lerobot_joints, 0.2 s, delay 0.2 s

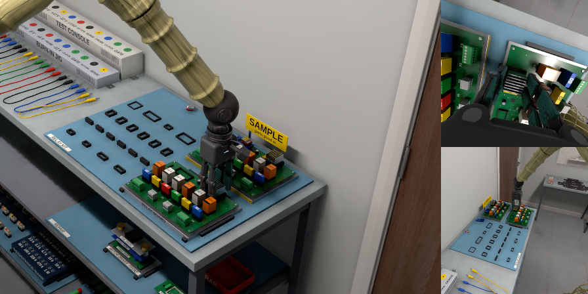R joints 130 25 -21 89 2 -37 59, 710 -629 68, -1 -1 -100, -100 6 1, 41. Torso joints 702. Base. Camera -365 -1565 1147, 63 54 -56, 68 -73 6
{"j1.pos": 129.8, "j2.pos": 24.5, "j3.pos": -21.4, "j4.pos": 89.1, "j5.pos": 2.2, "j6.pos": -36.7, "j7.pos": 59.5, "grip.pos": 36, "t1.pos": 701.7, "forward.pos": 0.0, "left.pos": 0.0, "turn_left.pos": 0.0}

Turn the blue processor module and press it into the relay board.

{"j1.pos": 131.2, "j2.pos": 23.7, "j3.pos": -21.7, "j4.pos": 89.0, "j5.pos": 2.2, "j6.pos": -38.4, "j7.pos": 59.5, "grip.pos": 36, "t1.pos": 701.7, "forward.pos": -0.1, "left.pos": 0.0, "turn_left.pos": 0.0}
